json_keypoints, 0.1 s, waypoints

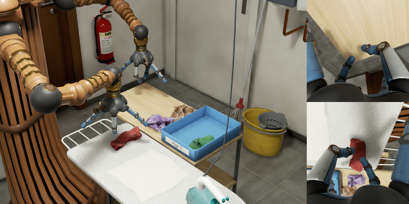R 489 -106 989, -3 -2 -100, -42 91 0, 26, tips 0 -23 179, 145 0 159, 0 23 179, -145 0 158. L 417 412 979, 0 0 -100, -15 -99 0, 34, tips 0 27 179, 146 0 157, 0 -27 179, -146 0 158. Base. Camera 1269 -1575 2124, -32 80 -52, 93 36 -2
{"right": {"points": [491.9, -104.1, 1108.5, 498.2, -127.0, 988.7, 478.9, -84.9, 988.5], "thumb": [0.0, -23.0, 178.7], "index": [145.0, 0.0, 158.6], "middle": [-0.1, 22.9, 178.7], "ring": [-145.3, 0.0, 157.9]}, "left": {"points": [416.8, 411.6, 1099.4, 412.6, 385.3, 979.3, 420.8, 438.6, 979.4], "thumb": [0.0, 26.7, 178.7], "index": [146.0, 0.0, 157.5], "middle": [-0.3, -26.8, 179.3], "ring": [-145.7, 0.0, 157.7]}, "base": [0.0, 0.0, 0.000]}

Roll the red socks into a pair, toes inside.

{"right": {"points": [489.4, -111.1, 1108.5, 491.8, -135.0, 988.7, 479.5, -89.9, 988.5], "index": [146.2, 0.0, 157.7], "middle": [0.7, 22.4, 178.8], "ring": [-145.7, 0.0, 157.6]}, "left": {"points": [416.1, 410.4, 1099.3, 412.5, 385.2, 978.9, 420.6, 438.8, 979.6], "index": [146.4, 0.0, 157.4], "middle": [-0.3, -26.7, 179.3], "ring": [-146.0, 0.0, 157.4]}, "base": [-0.1, 0.0, -0.001]}
